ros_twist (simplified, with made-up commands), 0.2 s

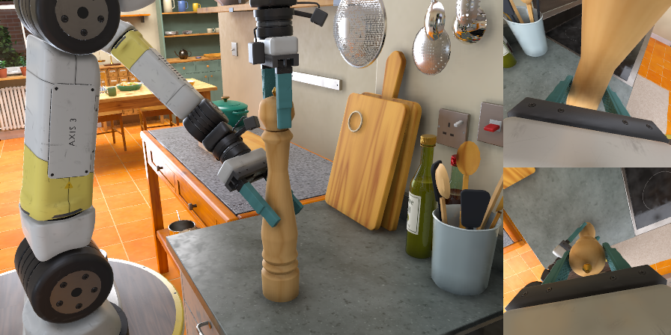R 482 -119 370, 0 -1 -100, -16 -99 1, 66. L 486 -133 185, 32 -74 -59, -92 -39 -1, 61. Camera 107 -852 553, 38 87 -32, 91 -41 -4

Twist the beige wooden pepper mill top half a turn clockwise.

right_twist: {linear: {x: 0.003, y: -0.002, z: 0.000}, angular: {x: 0.02, y: 0.00, z: -2.09}}
right_gripper: {position: 0.056}
left_twist: {linear: {x: 0.000, y: 0.000, z: 0.000}, angular: {x: 0.00, y: 0.00, z: 0.00}}
left_gripper: {position: 0.051}
